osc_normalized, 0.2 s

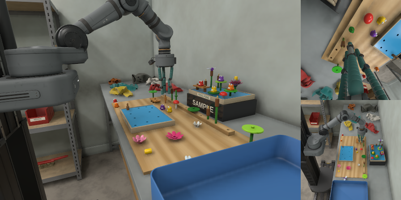R 581 236 78, -1 -1 -100, -20 -98 1, 28. Base. Camera 219 -595 279, 30 92 -26, 95 -32 -5

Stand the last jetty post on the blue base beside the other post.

[0.002, 0.005, -0.063, 0.000, 0.000, 0.000, 0.57, 0.000, 0.000, 0.000]
